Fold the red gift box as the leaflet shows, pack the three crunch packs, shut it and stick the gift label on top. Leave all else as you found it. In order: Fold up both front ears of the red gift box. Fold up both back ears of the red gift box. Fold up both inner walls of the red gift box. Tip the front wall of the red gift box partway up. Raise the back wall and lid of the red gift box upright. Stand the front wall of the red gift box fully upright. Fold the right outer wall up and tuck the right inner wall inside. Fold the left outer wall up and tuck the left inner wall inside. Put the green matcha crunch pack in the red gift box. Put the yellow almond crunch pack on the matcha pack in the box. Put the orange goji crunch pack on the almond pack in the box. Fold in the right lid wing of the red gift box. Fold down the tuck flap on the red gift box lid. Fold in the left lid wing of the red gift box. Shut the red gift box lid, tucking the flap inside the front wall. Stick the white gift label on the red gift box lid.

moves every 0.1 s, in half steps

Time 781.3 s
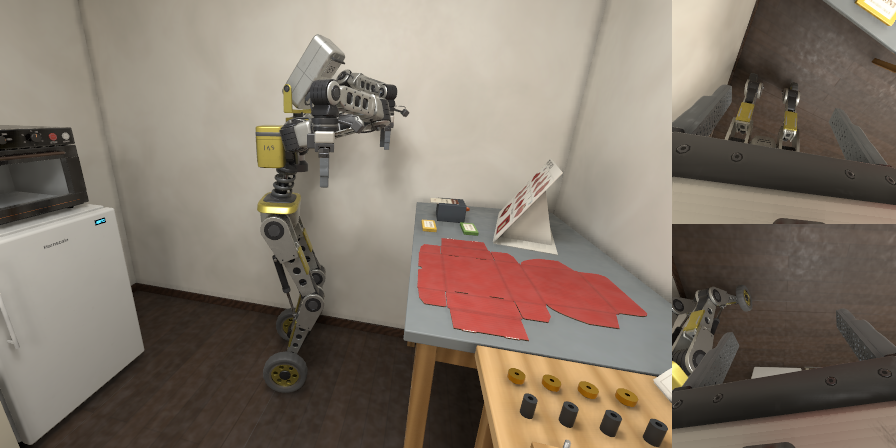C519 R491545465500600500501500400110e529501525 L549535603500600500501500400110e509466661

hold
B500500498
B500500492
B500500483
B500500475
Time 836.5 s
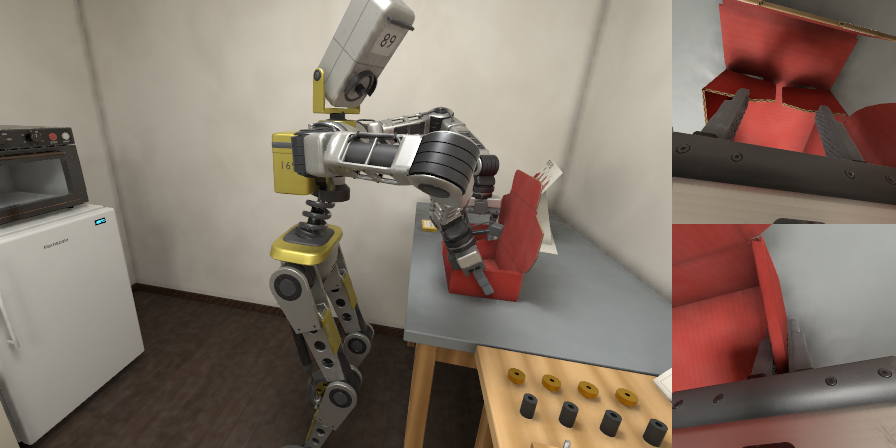C519 R593602426554583486476500403009e539520376 L604590482501600499597498475075e589507547

R500544493
R500542493
R500540493501502503526
hold
hold
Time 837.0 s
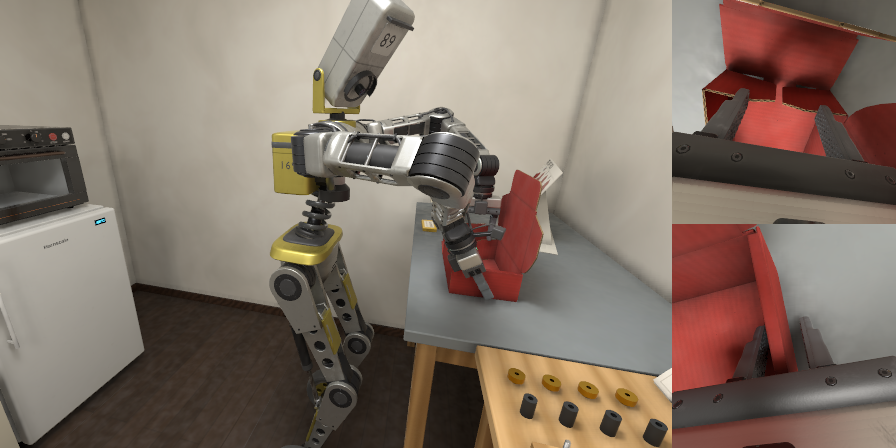C519 R592604426551585488476501403036e540520376 L604590482501600499597499475075e589507547

hold
R502532489493502496500
R502530482482502498500
R501526477470502502500
R501524479474502500500
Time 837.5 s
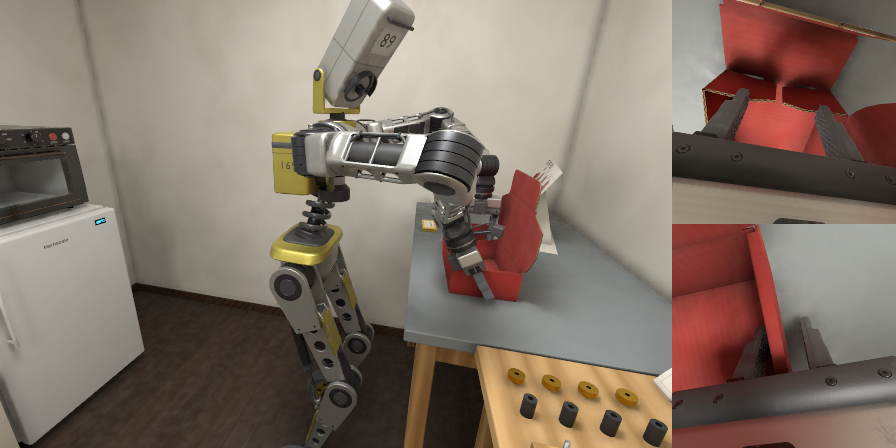C519 R591604424548585478476489404036e542519378 L604590482501600499597499475075e589507547

hold
hold
R504526491
hold
hold
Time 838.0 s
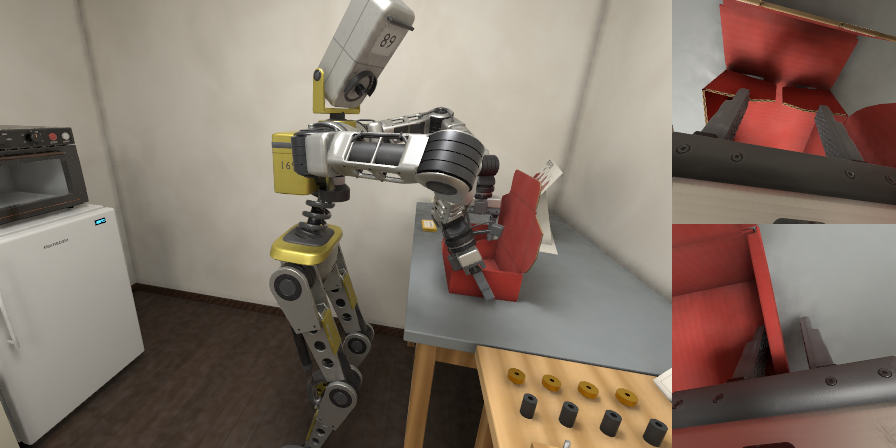C519 R592604424548584477476487404036e543519379 L604590482501600499597499475075e589507547

R506518499512502493500e490512486 L492476505501516503496
R507510504524502489500e477512473 L491438503502532501500
R506508502518502488500e481514478 L498426503500546500507
R505510496505502492482 L500448512502554501516
L505470518502560501500
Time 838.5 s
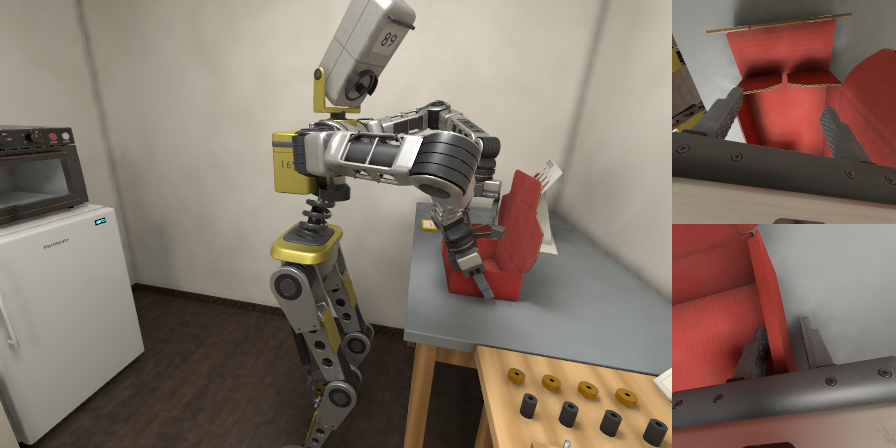C519 R592603425552584487475501403021e539520376 L603576485500600500581500442087e587501551

R503512495497500498464 L509480520500564500509
L509488520500566500500
L509492520500566500506
R502512494499502497500 L511496516498564499500
L512498515496564500504
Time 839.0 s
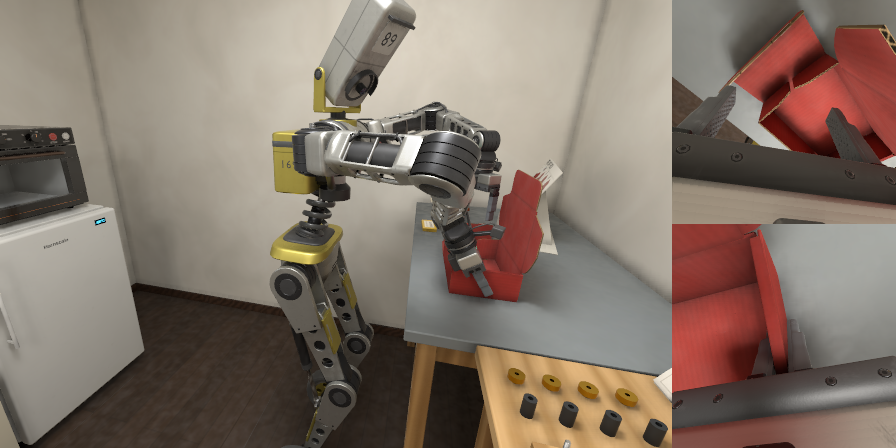C519 R592603425552584487475500403009e539520376 L605573490500600499533499406106e585503557

L514504511494566501500
L517506506493566500504
L518508505491564499500e497510512
L517508504491560499500
L511504502494538498500
